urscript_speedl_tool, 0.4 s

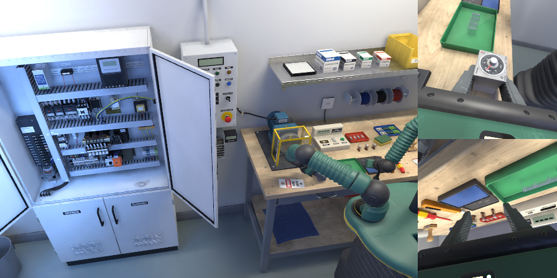R 888 1286 1424, 13 62 77, -99 0 17, 66. L 607 1322 1377, 76 64 9, 11 0 -99, 47. Base. Camera 2259, -2 60 80, 100 3 0

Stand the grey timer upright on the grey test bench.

speedl(in_tool([0.000, 0.000, 0.000, 0.00, 0.00, 0.00]), a=5) # right
rq_move(102) # right
speedl(in_tool([-0.011, 0.000, 0.007, 0.00, 0.01, 0.00]), a=5) # left
rq_move(156) # left
set_base([0.000, 0.000, 0.000])
